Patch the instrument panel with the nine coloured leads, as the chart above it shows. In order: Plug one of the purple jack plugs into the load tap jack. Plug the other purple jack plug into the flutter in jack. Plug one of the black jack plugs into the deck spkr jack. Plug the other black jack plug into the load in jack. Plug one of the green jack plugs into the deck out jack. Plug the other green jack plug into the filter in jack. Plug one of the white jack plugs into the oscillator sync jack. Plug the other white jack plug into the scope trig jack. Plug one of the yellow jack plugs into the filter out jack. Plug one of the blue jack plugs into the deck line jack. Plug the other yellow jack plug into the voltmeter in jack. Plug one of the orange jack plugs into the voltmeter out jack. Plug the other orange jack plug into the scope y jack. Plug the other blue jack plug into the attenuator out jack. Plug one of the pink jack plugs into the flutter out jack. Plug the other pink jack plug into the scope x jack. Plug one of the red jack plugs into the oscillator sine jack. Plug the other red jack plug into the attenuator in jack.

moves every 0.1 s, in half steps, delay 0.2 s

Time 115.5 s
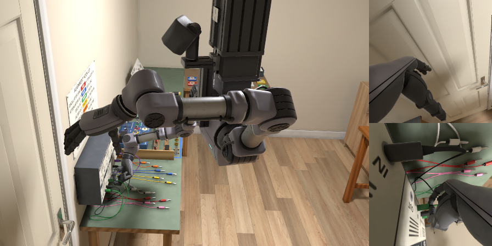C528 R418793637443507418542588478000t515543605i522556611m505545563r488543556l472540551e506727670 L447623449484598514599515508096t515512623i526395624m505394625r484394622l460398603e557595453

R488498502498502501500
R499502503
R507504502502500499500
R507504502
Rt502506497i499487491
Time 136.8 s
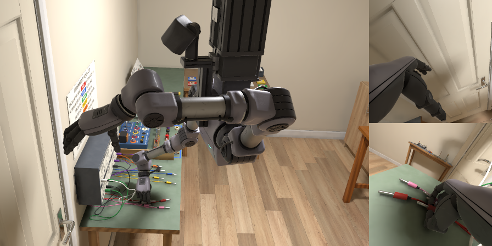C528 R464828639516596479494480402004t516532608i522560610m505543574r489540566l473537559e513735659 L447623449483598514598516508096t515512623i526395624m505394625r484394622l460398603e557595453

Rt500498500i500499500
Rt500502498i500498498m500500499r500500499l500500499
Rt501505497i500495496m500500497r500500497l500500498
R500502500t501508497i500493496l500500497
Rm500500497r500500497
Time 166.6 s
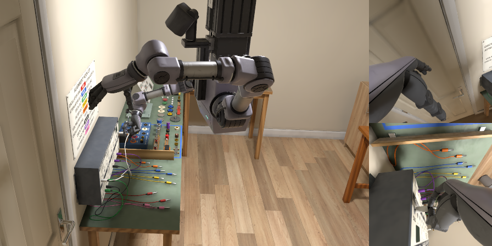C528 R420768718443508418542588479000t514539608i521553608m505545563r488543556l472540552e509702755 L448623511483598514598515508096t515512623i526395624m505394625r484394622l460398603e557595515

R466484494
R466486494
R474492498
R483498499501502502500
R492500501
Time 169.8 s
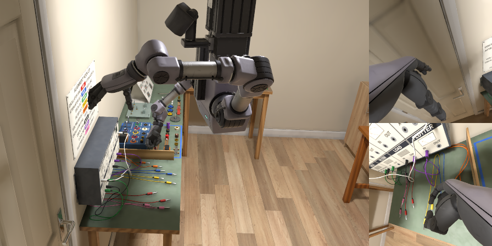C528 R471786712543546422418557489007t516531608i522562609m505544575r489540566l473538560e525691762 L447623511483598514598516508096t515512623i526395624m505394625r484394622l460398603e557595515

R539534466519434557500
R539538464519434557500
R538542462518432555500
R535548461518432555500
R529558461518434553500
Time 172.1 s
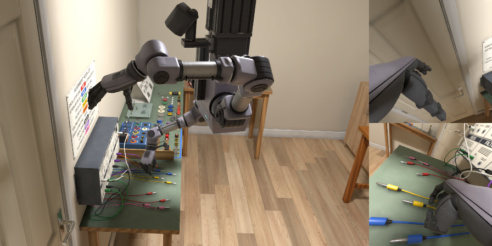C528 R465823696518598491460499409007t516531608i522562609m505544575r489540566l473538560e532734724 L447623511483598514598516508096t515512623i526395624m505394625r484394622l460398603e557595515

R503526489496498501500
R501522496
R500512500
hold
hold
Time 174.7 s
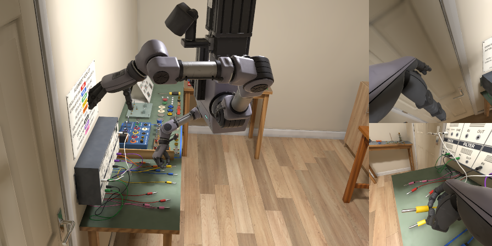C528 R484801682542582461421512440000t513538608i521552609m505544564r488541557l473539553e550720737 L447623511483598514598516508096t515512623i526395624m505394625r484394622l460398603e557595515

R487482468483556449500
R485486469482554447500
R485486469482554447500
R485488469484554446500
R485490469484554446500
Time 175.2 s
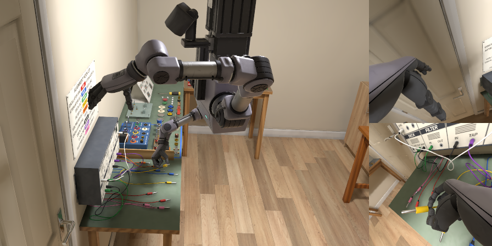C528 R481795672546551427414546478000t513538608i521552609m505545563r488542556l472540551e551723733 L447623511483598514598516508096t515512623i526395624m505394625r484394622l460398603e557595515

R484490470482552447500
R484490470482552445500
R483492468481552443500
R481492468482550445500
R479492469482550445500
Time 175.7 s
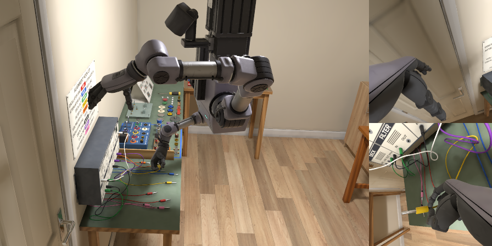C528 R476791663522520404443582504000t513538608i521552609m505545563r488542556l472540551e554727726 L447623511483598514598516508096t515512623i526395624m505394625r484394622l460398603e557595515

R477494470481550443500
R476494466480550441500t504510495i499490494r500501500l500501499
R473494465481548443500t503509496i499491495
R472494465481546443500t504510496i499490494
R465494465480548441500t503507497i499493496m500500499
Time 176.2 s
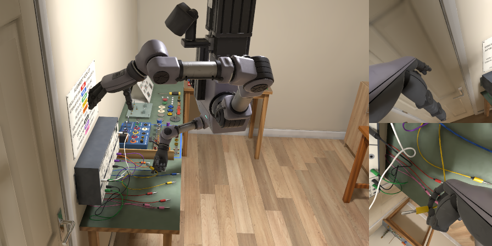C528 R469788654481502402494600503000t513538608i521552609m505545563r488543556l472540551e556732715 L447623511483598514598516508096t515512623i526395624m505394625r484394622l460398603e557595515

R456496464480546441500t503506497i499494496r500500499
R446498463482542445500t503507497i499493496
R427502470487530460500t503506497i499494496
R408508476493516479500t503506498
R399516487
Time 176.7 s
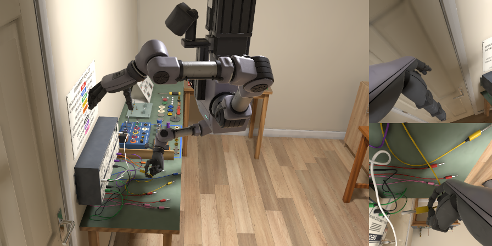C528 R456787646445505417540589479000t513538608i521552610m505545562r488543555l472541551e549740701 L447623511483598514598516508096t515512623i526395624m505394625r484394622l460398603e557595515

R402522497t503506497
R423528503t503508496i499492495
R446532503t503509496
R475522500t503510495i499490494
Rt503509496i499492495
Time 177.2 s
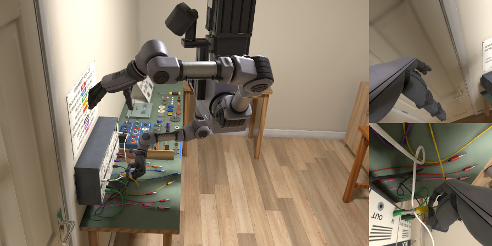C528 R432793643442506419544587476000t513538608i521552610m505545562r488543555l472541551e527744696 L447623511483598514598516508096t515512623i526395624m505394625r484394622l460398603e557595515

Rt503507497
Rt503505498i499494497
R500498500
R503488501
R504478501t503506497
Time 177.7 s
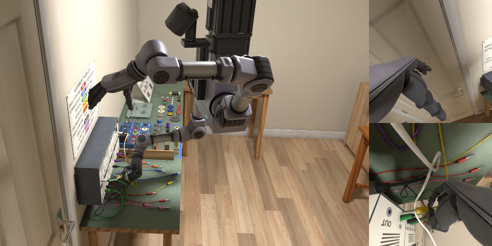C528 R430795643442507419544587476000t513538608i521552610m505545562r488543555l472541551e526744696 L447623511483598514598516508096t515512623i526395624m505394625r484394622l460398603e557595515

R506470500
R506466500
R504470501
R502476499
R498488501
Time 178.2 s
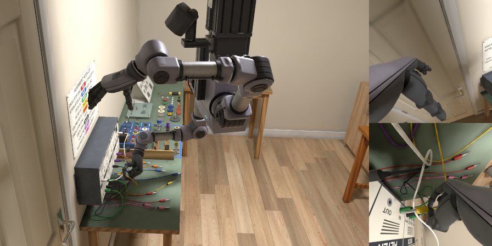C528 R432788643442507419544587476000t513538608i521552610m505545562r488543555l472541551e529744697 L447623511483598514598516508096t515512623i526395624m505394625r484394622l460398603e557595515

R496500501
R494512500
R493524498
R496530499
R498532501
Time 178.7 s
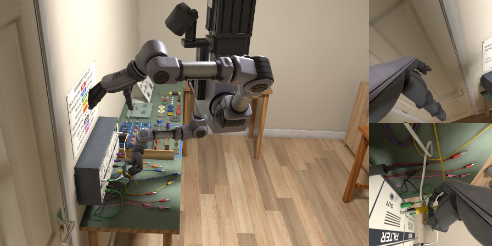C528 R431788643442507419544587476000t513538608i521552610m505545562r488543555l472541551e528744697 L447623511483598514598516508096t515512623i526395624m505394625r484394622l460398603e557595515

R500530500
R500522500
R500512500
hold
hold
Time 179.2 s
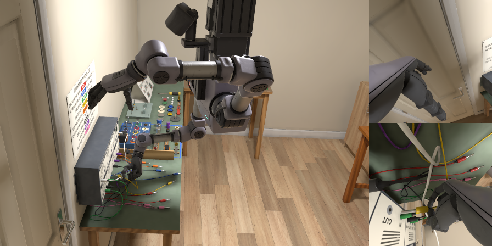C528 R430795643442507419544587476000t513538608i521552610m505545562r488543555l472541551e526744696 L447623511483598514598516508096t515512623i526395624m505394625r484394622l460398603e557595515

hold
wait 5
R489502497496512495500
R477502495492522490500
R475500494493518492500
R480500498
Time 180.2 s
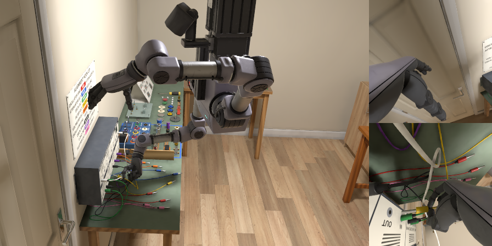C528 R429795643438507422545585472000t513538608i521552610m505545562r488543555l472541551e526744694 L447623511483598514598516508096t515512623i526395624m505394625r484394622l460398603e557595515

R487500500500502500500
R490500501
R492500501
R491500503
R496500512500496500500
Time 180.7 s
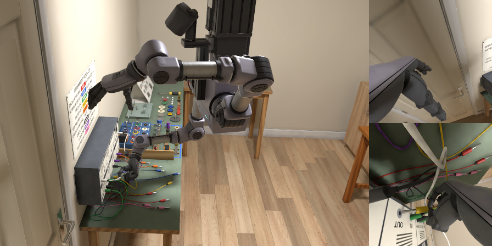C528 R424795643434507425545583468000t513538608i521552610m505545562r488543555l472541551e523744694 L447623511483598514598516508096t515512623i526395624m505394625r484394622l460398603e557595515

R501498523503492501500
R502496531503490503500
R496496531503490503500t503507497i499493495
R489496529504490505500t503508496i499491494r500500501
R485494524504492507500t503509496
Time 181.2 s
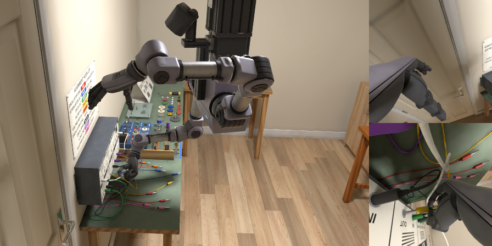C528 R424795647438507422546584471000t513538608i521552610m505545562r488543555l472541551e521743699 L447623511483598514598516508096t515512623i526395624m505394625r484394622l460398603e557595515

R487494513504494505500t504510496i499489493
Rt504511495i499487491
hold
hold
hold
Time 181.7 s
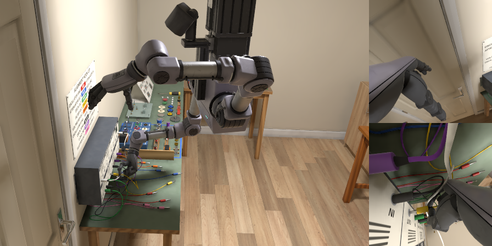C528 R423795651442507419545586476000t513540607i521553611m505545562r488543556l472541551e519743702 L447623511483598514598516508096t515512623i526395624m505394625r484394622l460398603e557595515

hold
hold
R489496499
R481494500
R474490498499500504500
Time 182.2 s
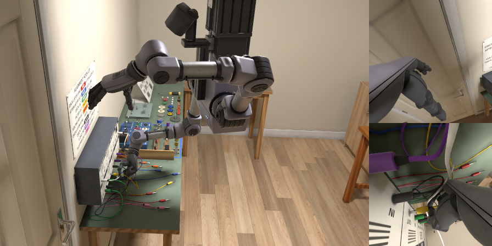C528 R423795651442508419545586476000t513540607i521553611m505545562r488543556l472541551e518743702 L447623511483598514598516508096t515512623i526395624m505394625r484394622l460398603e557595515

R470488497
R465486495500500506500
R458482495
R460482494500502506500
R462482494
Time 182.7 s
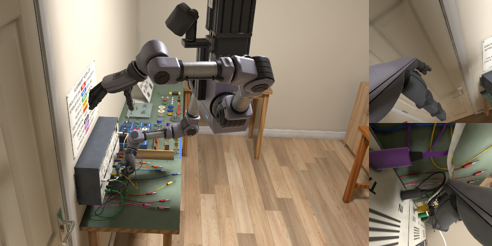C528 R419794651442507419544587476000t513542606i522555611m505545562r488543556l472541551e514742701 L448623511483598514598516508096t515512623i526395624m505394625r484394622l460398603e557595515

R464482493500500506500
hold
R476490498501500504500
R487498500501500502500
R499502503500500500500
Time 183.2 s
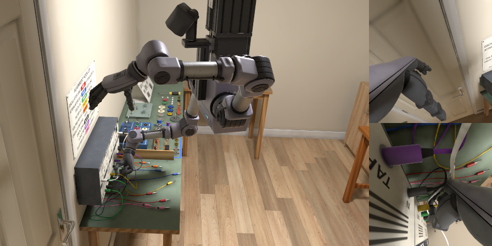C528 R418793651442507419544587476000t513543605i522556611m505545562r488543556l472541551e513742701 L448623511484598514598515508096t515512623i526395624m505394625r484394622l460398603e557595515

R505504503
R507504502500500500500
hold
hold
R504502501m500500501
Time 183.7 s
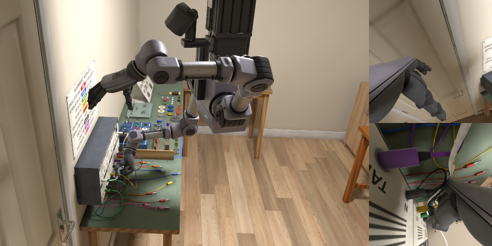C528 R419794651442507419544586476000t513541606i521554611m505545562r488543556l472541551e515742701 L447623511483598514598516508096t515512623i526395624m505394625r484394622l460398603e557595515

Rt503505498i499491493m500500503r500499502l500499502
R508502504t502497500i500501496m500498507r500499505l500499504
R511502509t502492502i501507498m500499507r500497507l501497506
R513500521t502492502i501508499m500500506r500498507l500499505
R520498529t502493501i501507501m500500506r500499505l500499504
R545496521t500497500r500500503l500500503
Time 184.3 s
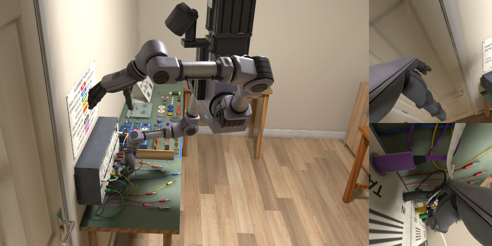C528 R421794653442507419544586476003t515534608i522559609m505544570r489540563l473538556e516742703 L447623511483598514598516508096t515512623i526395624m505394625r484394622l460398603e557595515

R582500506l500499502
R613502498
R629498501t500501500
R628486518503494508500i500499500
R618478538506484517500
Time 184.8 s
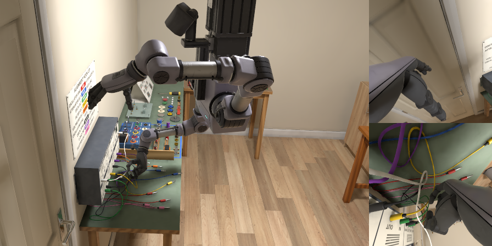C528 R443794656442508419544586476007t516531608i522562610m505543574r489540566l473537559e538739711 L447623511483598514598516508096t515512623i526395624m505394625r484394622l460398603e557595515

R594478559512466536500
R566484571517452551500
R544490570518448555500
R532496559515452550500
R520498542511462539500
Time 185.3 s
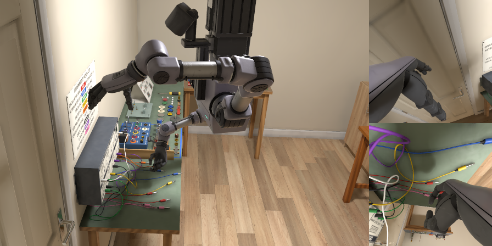C528 R467789670468503405517599497006t516531608i522561610m505543574r489540566l473537559e549723735 L447623511483598515598516508096t515512623i526395624m505394625r484394622l460398603e557595515

R511500528507472527500
R506500513504486513500
hold
hold
hold
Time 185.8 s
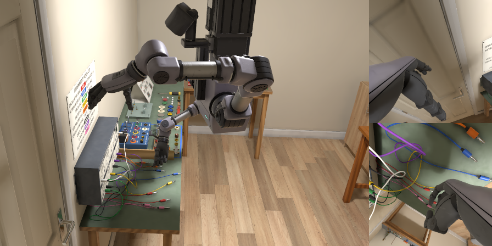C528 R471789676488504401495600505006t516531608i522561610m505543574r489540566l473537559e546717742 L447623511483598514598516508096t515512623i526395624m505394625r484394622l460398603e557595515

B500501500
B502509500
R500500500 B506523500
B509538500
B512549500
B513553500
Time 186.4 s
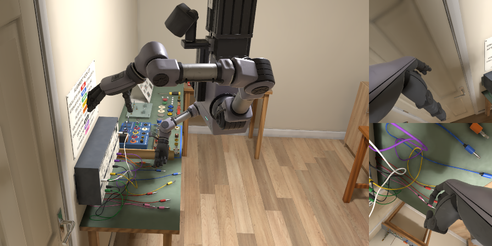C528 R471789668487504401496600505006t516531608i522561610m505543574r489540566l473537559e546717733 L447623503483598514598516508096t515512623i526395624m505394625r484394622l460398603e557595506

B513552500
B511544500
B508532500
B503515500
hold
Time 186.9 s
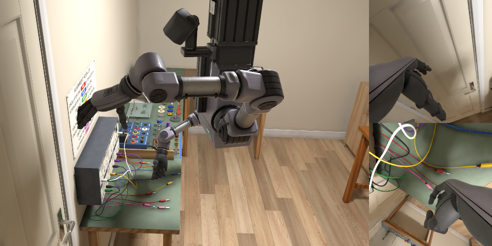C528 R470789642487504401496600504006t516531608i522561610m505543574r489540566l473537559e546717708 L447623477483598514598516508096t515512623i526395624m505394625r484394622l460398603e557595481

hold
hold
hold
hold
R506500511504488511500
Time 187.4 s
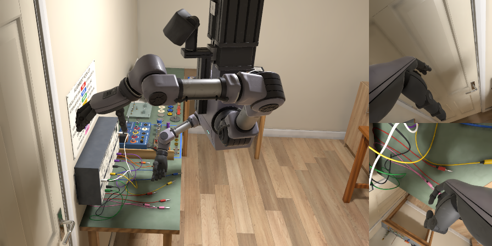C528 R471789642487504401496600505006t516531608i522561610m505543574r489540566l473537559e546717707 L447623477483598514598516508096t515512623i526395624m505394625r484394622l460398603e557595480

R512500523507472527500
R516500541511458540500
R520500552513448551500
R520500559513440557500
R520502561513434559500
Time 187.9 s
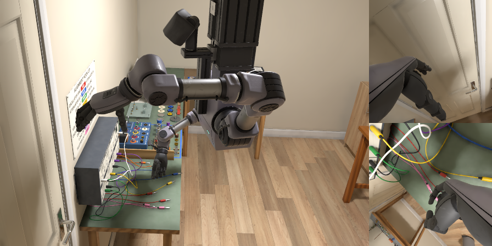C528 R475789649513511402467594506006t516531608i522561610m505543574r489540566l473537559e542711714 L447623476483598514598516508096t515512623i526395624m505394625r484394622l460398603e557595480

R518504561512430561500
R518504561512430561500
R518506559510430560500
R518508559508430556500
R517508558506428557500
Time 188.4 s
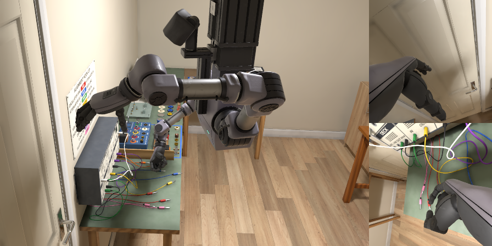C528 R481791667554541427426564480006t516531608i522561610m505543574r489540566l473537559e533702721 L447623476483598514598516508096t515512623i526395624m505394625r484394622l460398603e557595480

R516510560504426558500
R518512559503426554500
R518516559501426554500
R518520561499426553500
R519524563499422553500
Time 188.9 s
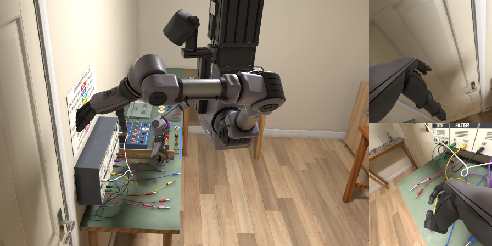C528 R486796684560573468432527432006t516531608i522561610m505543574r489540566l473537559e529697724 L447623476483598514598516508096t515512623i526395624m505394625r484394622l460398603e557595480

R520532565499422553500
R519542563496426550500
R518554553496432544500
R514562542496442537500
R510566522497462524500
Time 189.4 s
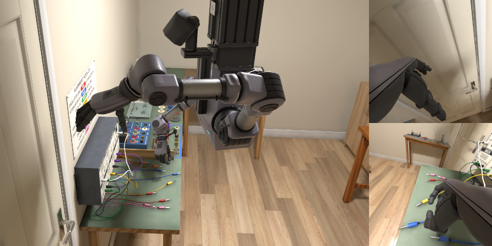C528 R490806702531595498484503401006t516531608i522561610m505543574r489540566l473537559e530701722 L447623477483598514598516508096t515512623i526395624m505394625r484394622l460398603e557595480

R505562509499480511500
R502540499501492504500
R500516500
hold
hold
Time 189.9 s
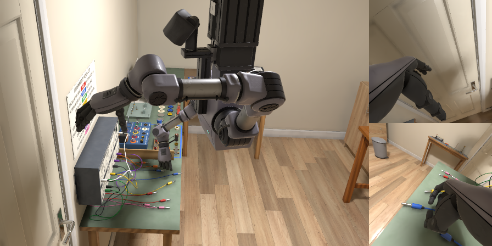C528 R491819705520598501503501400006t516531608i522561610m505543574r489540566l473537559e531714713 L447623476483598514598516508096t515512623i526395624m505394625r484394622l460398603e557595480

hold
hold
hold
R506512492500498500500
R513526483500494500500
R516536478498494501500
